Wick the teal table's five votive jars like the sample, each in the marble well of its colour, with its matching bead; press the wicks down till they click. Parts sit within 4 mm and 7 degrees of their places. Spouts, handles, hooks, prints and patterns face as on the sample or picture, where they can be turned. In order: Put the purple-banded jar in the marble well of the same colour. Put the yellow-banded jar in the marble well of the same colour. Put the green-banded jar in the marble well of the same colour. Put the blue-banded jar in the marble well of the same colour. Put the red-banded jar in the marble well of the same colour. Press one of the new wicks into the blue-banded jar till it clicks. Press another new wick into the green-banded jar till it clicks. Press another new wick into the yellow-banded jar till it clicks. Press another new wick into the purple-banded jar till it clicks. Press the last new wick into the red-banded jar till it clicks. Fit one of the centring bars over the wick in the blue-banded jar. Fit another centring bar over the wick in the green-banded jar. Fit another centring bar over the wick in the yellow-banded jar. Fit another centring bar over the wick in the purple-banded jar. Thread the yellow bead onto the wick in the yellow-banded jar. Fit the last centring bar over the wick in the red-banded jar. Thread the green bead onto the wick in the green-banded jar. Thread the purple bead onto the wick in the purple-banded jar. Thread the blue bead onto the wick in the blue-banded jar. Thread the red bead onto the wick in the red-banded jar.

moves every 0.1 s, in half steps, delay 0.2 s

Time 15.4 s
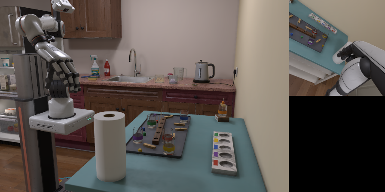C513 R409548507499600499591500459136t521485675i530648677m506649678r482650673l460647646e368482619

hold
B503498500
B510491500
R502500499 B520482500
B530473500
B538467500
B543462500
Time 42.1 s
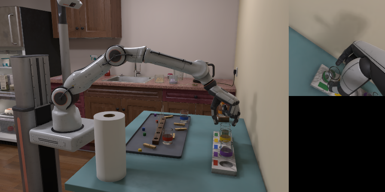C513 R600598536501600499596499470039t521525676i521608678m509561599r486559586l469557577e465517553

R441482591500502500500l501499504
R436494601r500500502
R436498604501502502500l500500502
R437500602l500501502
R434502602
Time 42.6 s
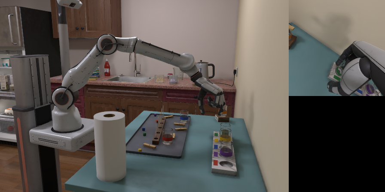C513 R587592559502600499595498470040t521524676i521609678m509562605r486557593l470555583e453504561

R436502601500502503500
R437502600
R436502601
R439502595
R452506577
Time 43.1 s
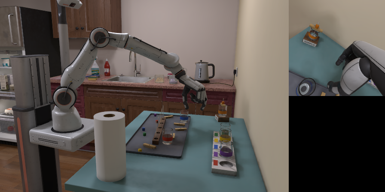C513 R570593587502600499595498468040t521524676i521609678m509562605r486557594l470556585e441496570

R465510555
R480508530
hold
hold
hold
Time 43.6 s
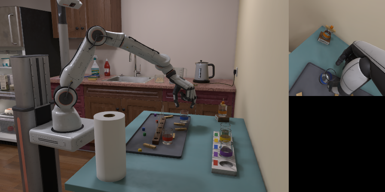C513 R561595602501600499595499468040t521524676i521609678m509562605r486557594l470556585e436493576

hold
R496518498
R496540498500502500500
R496550498
R497542500t500503500i500498500
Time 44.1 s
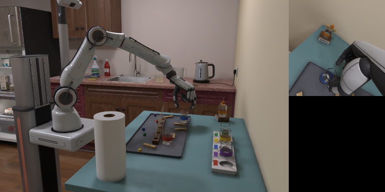C513 R561597602500600500595499468040t521524676i521609678m509562605r486557594l470556585e436494576

R497522500t500505500i500495500
Rt500505500
Rt500504500i500495500
Rt500504500i500496500
Ri500495500
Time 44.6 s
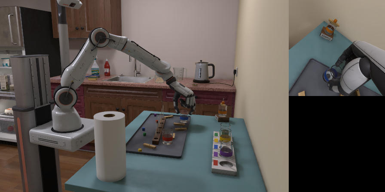C513 R561605602500600500595499468033t521529676i521604678m509562605r486557594l470556585e439495577

Rt500503500i500496500
Rt500503500i500495500
Rt501501500i500498500
Rt501507499i501493498m500500498r500500498l501500497
Rt501513498i501488497m500499495r500500496
Rt501514497i501487497r500500496l501501496
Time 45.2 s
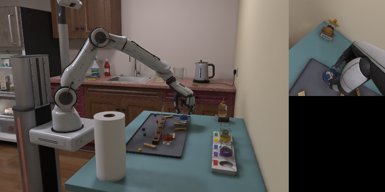C513 R560605602501600500595499468027t521532676i522599678m509562605r486557594l470556585e439495577

R497496497t501515497i501486497m500500495r500500496l501501496
R494480490m500500495r500500496
R489462475m500500496r500501496l500501497
R478460443m500500496r500501496l500501497
R467470410m500500496r500501496l500501497
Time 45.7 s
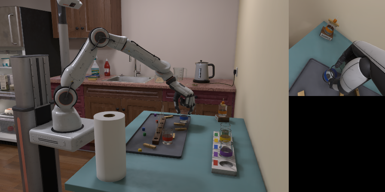C513 R560604601500600500595500468025t521533676i521598678m509562597r486557587l470557579e438495576

R461482392m500500496r500501496l500501497
R462488386m500501497r500501497l500501497
R469494388
R479496387t500514497m500502498r499502498l500501498
R491498390
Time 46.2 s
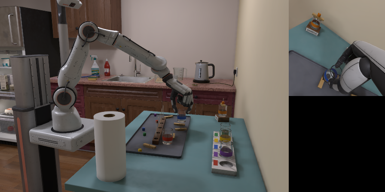C513 R552597575501600500595499468025t521533676i521598678m510562591r486559581l469559574e425487565

R501498389
R514496389
R527494389
R539496391
R549496394
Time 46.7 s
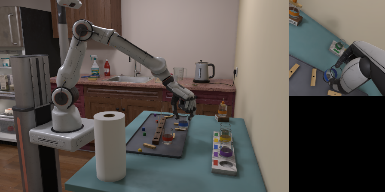C513 R552597548501600500595499468026t521534676i521598678m509564589r486560580l469560572e425487559

R560496400
R570494402
R579494408
R581496413
R582498423
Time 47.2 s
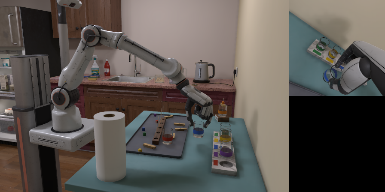C513 R567596520500600500595500467026t521534676i521598678m509564589r486560580l469560572e440495549

R578500432
R558506451
R535512470
R515508490
hold
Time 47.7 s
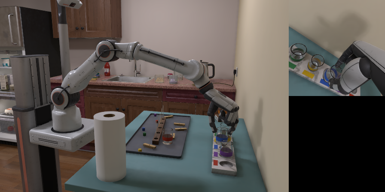C513 R587597500499600500594501467026t521534676i521598678m509564589r486560580l469560572e458512539

R498496501
hold
R498500501
R501510502
R501518502
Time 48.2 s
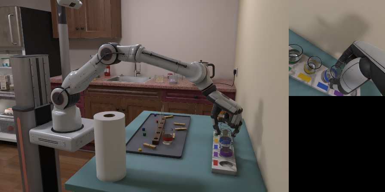C513 R589598498500600499594499467026t521534676i521598678m509564589r486560580l469560572e459514538

R500522500
R498520501t500511498i502489498
Rt500504499i501496499
Rt500499500i500501500
R497496500t500499500
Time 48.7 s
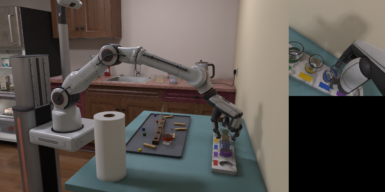C513 R590603499500600499594499467026t521534676i521598678m509564589r486560580l469560572e461516538

R497496500t500498500i499502500
R497494500t500498500i500502500
R497492500t500495500i500506500m500499502r500499502l500499502
R497474500t501494500i501507500m500499508r501496504l500500504
R493456501t501495500m500497510r500498508l500498505
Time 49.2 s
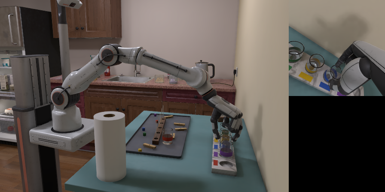C513 R590603499501600499594499467030t520531676i521601678m509564589r486560580l469560572e461516538

R469446510500502500500m499499510r500499506l501497508
R443452522500504500500i500501500m499500508r500500504
R416468531500508500500r500500503l501500502
R397484539501510502500r500500503l501500502
R385496544501512502500m500500501r500500503
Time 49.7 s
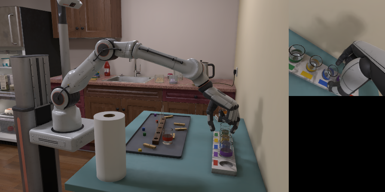C513 R584594501501600499594499466039t521525676i522608678m509561602r486557588l469556581e454508541

R384500545500512503500r500500503
R381504545500512503500r500500503l500499502
R384504545501512504500
R385504544501512504500
R388504541501512504500l501500500
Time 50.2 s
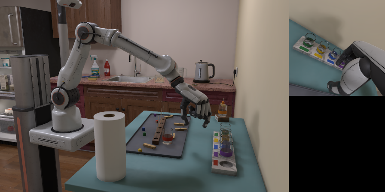C513 R555592512503600499590497456039t521525676i522609678m509561605r486557593l470556584e429489551

R406508534501508504500
R431512527501504504500
R465510514501502504500
hold
hold
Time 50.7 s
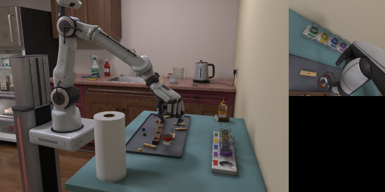C513 R529594523502600499586497448039t521525676i522609678m509562605r486557594l470555585e407483558

R499500498
R497502500
R497520500
R498540501
R498548501
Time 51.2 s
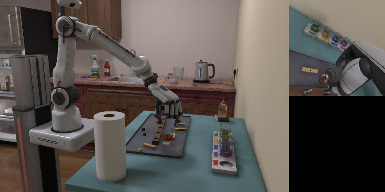C513 R527594523501600499585499448039t521525676i522609678m509561605r486557594l470555585e407483558

R500544500t500503500i500498500
R499526498t500506500i500496500
R497510500i500496500
Rt500504500i500496500
Rt500504500i500496500
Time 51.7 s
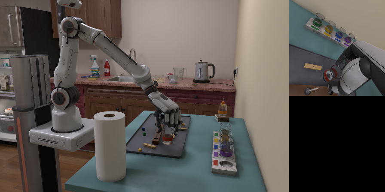C513 R528605523500600500585500448035t521527676i522607678m509561605r486557594l470555585e412484556

Ri500496500
Rt500503500i499496500
Rt500503500i499496500
Rt500501500i500498500
Rt501507499i501493499m500500498r500501497l500500498
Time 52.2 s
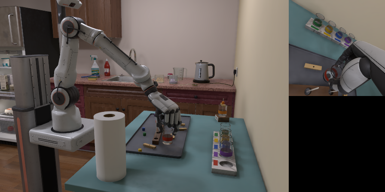C513 R527605524501600500585499448027t521533676i521602678m509561605r486557594l470555585e412484557

Rt501512497i502488497m500500495r500500496l501500496
Rt501514497i501486497r500500496
R499496498t501515497i501486497m500500495r500500496l501501496
R505484491m500500496r500500496l501501496
R515472480m500500496r500500496
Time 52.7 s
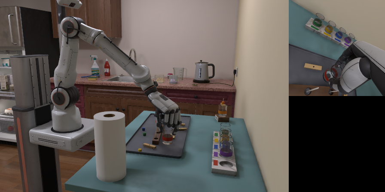C513 R527605524501600500585499448025t521534676i522600678m509561600r486557590l470556581e412484557

R532472457m500500496r500501496l500501497
R551478434m500500496r499501496l500501497
R564486420m500500496r499501496l500501497
R572486411m500501496r499501497l500501497
R572486408
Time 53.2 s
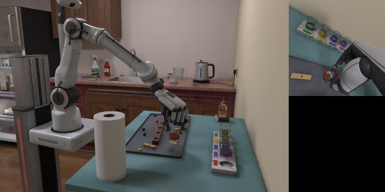C513 R536600513500600500585500448025t521534676i521600678m509562593r486558583l470558575e417485554

R572486408m500502498r500502498l500501498
R573486410
R573486410
R570486410r499502499
R570486410
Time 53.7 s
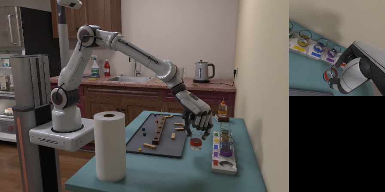C513 R557597488499600500585501448026t521534676i521600678m509564589r486560580l469559572e436494542

R569490414
R565496419
R549510440
R527522464
R511518483
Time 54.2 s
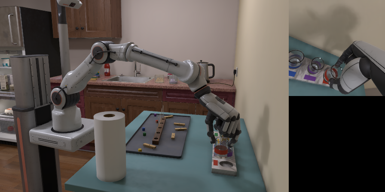C513 R575595465499600500585501448026t521535676i521600678m509564589r485561579l469559572e454513529

hold
hold
hold
R500510503
R501520504
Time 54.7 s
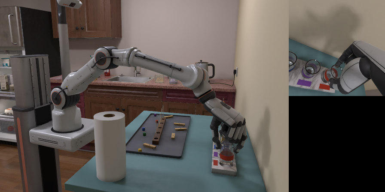C513 R578599462500600499585499448026t521534676i521600678m509564589r485561579l469559572e457518526

R501526504
R498520501t500511498i502489498
R497510500t500504499i501496499
Rt500499500i500501500
R498496501t500499500i499501500
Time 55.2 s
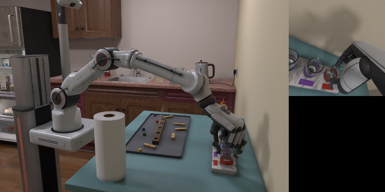C513 R578604462500600499585499448026t521534676i522600678m509564589r485561579l469559572e458520526

Rt500498500i499502500
R498494501t500498500i500502500
R497492500t500493500i500505500m500499503r500499502l500499502
R497482500t500493500i500505500m500499508
R497470500i500504500m500498510r500497508l500499506
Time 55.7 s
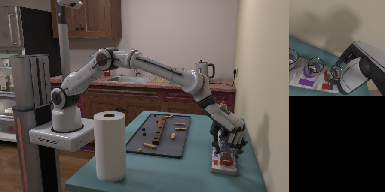C513 R578604462500600499585499448031t521531676i521603678m509564589r485561579l469559572e458520526

R498458501m500499510r500498506l502496506
R498458501m500500507r501496506l501498507
R498474501t500499500m500500505r501498505l501499506
Rm500500503r500499504
hold
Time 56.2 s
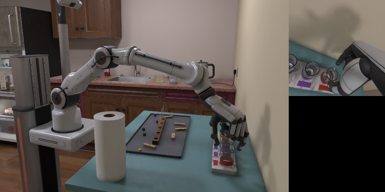C513 R578595462501600499585499448039t521525676i521608678m509562603r486556588l469555581e457518526

Rr500501502l501500501
R497496500i500501500r500501502
Rt500495501i500506501
Rt500484502i500519502
Rt500473501i500526501
Rt501472499i501530497
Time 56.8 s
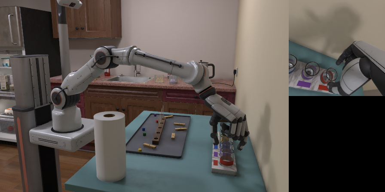C513 R578595462500600499585499448050t521518678i521618679m509562605r486557593l470556584e457518526

Rt501479498i501520497
Rt500487497
Ri500502499
hold
Rt500499500
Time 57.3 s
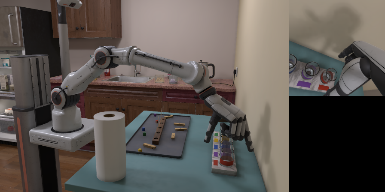C513 R578595462500600499585499448097t522486676i522647677m509562605r486557593l470556584e457518526

hold
hold
hold
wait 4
R492490509t500506501i500502499
R484482518t500511502i499496500
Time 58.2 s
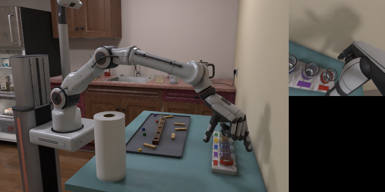C513 R578595462500600499585499448096t521484675i522642678m509562605r486557593l470556584e457518526

R474480532499498498500t500515501i500492500
R465484542499496498500t500512500i500494498
R457486554500496500500t500510500i500496498
R452488558500496500500t500511500i500495499
R449490561500494500500t500511500i500490500
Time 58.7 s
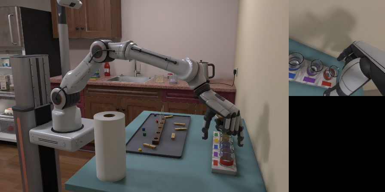C513 R574592469502600498586498449074t522501677i522631679m509562605r486557593l470556584e451510530

R449490561500494500500t500510500i500488500
R451490562500494500500t500509500i500488500
R452492561500494500500t500509496i500488493
R452490561502494499500t500509490i500488486
R451490560502494499500t501510483i502488480
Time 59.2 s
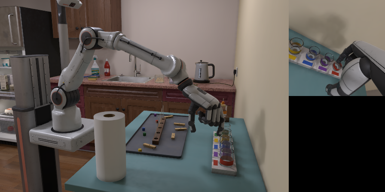C513 R561589485503600497588496453052t522516677i522617678m509562605r486557593l470556584e438496540

R451490560500494500500t500505488i502490486
R451490562501494502500t501504490i502490493
R452490561501494502500t501508493i501491499
R452492558500494500500t502512495i501489500
R451492560500492500500i500495500
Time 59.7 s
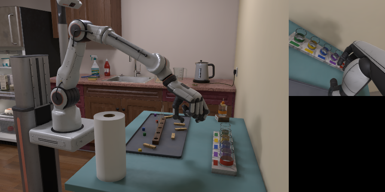C513 R548587501506600497591494458028t523530659i524597656m509562605r486557593l470556584e423487549

R451490562502492499500t501506500i501496500
R452488561502494499500t500506500i500498500
R452490561500494500500t499498499i500498499
R452492561500494500500t500501498i501494498m500500497r500501498l500500498
R452494561503494500500t500502500i500499500m500500501r500500501l500500501
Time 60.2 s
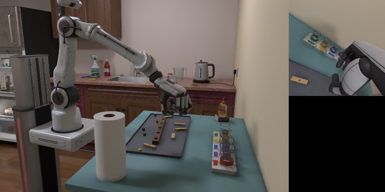C513 R535585518508600496593491464010t524543655i525587657m509561605r486557593l470556584e407483557

R452496561503494500500t501502500i500499500m500500501r500500501l500500501
R454500560500496500500t501505499i500497499m500501498r500500498l500500498
R459508550500496500500t500500501i500501500m500501501r499500500l501500500
R465516542501496502500t500503500i500498500m500501500r500500499l500500499
R479524528t500501501i500502501m500500502r500500502l500500502
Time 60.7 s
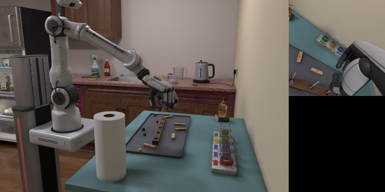C513 R523584534510599496594489468006t525545654i525584656m509562604r486557593l470556584e391482561

R489524517501498502500l500500501
R495516507
hold
hold
hold
